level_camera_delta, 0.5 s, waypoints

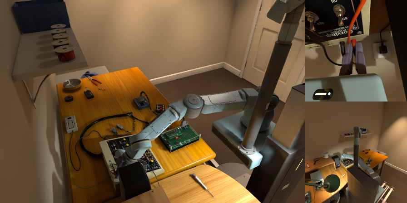R -176 800 556, -57 78 -28, 44 1 -90, 7. Camera 896, -1 58 81, 100 2 0

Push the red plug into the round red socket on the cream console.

R500500498500500500515
